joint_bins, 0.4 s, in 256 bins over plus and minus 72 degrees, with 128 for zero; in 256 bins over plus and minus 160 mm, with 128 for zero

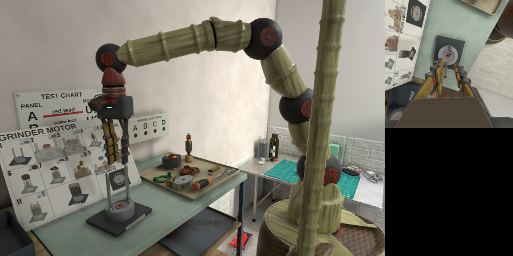R joints -54 22 2 79 0 76 111, 405 508 200, 1 0 -100, -84 -54 0, 26. Torso joints 59. Camera -244 781 440, 74 -64 -22, -65 -76 0

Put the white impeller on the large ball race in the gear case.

139 110 134 150 129 118 123 37 128
